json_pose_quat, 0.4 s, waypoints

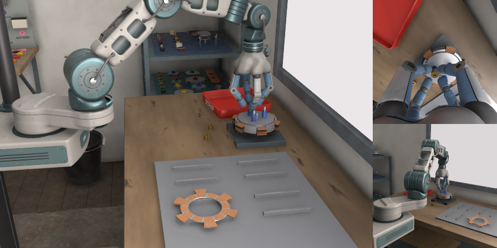R 675 67 114, 0 0 -100, 5 -100 0, 27, tips 0 -23 157, 23 0 157, 0 23 158, -22 0 157. Base. Camera 355 -1121 582, 9 91 -41, 99 -11 -2
{"arm": {"position": [0.675, 0.067, 0.114], "rotation": [0.002, 1.000, 0.023, 0.002], "gripper": 0.027, "thumb": [0.000, -0.023, 0.157], "index": [0.023, 0.000, 0.157], "middle": [0.000, 0.023, 0.158], "ring": [-0.022, 0.000, 0.157]}, "base": [0.000, 0.000, 0.000]}

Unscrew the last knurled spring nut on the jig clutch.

{"arm": {"position": [0.675, 0.067, 0.110], "rotation": [0.002, 0.902, -0.433, -0.001]}}
